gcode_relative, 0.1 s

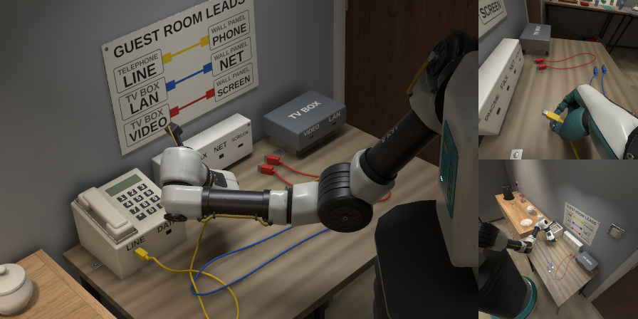R 452 -447 66, 29 -36 -89, -91 -40 -13, 1, tips 16 35 124, 16 58 125, 7 45 63, -11 43 56, -22 41 51. Base. Camera 289 830 1070, 6 -82 -57, -100 -3 -7

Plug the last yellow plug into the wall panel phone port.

G91 G1 X3.7 Y-5.2 Z-0.8 A3.1 B-4.1 C1.8 S0.0
